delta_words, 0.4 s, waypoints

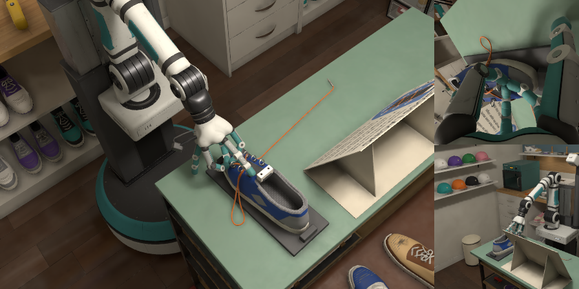R -56 1042 671, 34 83 -44, 55 21 81, 2, tips 0 -9 133, 102 -33 138, 6 5 132, -7 8 133, -102 -33 139. Base. Camera 1114, -7 81 58, 100 8 0

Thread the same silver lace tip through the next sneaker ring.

R left 2 down 3 tipaway 2 ccw 8 close 2t500504497i493502504m497499499r503497498l501500501 B500500500
